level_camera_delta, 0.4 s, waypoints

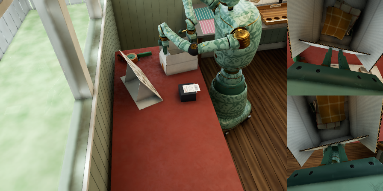R 254 1180 1744, 0 100 -1, -22 1 98, 20. L 42 1183 1694, 0 100 1, 23 1 -97, 21. Base. Camera 1353, -8 70 71, 99 11 0

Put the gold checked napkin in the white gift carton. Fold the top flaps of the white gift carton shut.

R491508499500500501500 L508509502500500499500 B500500500
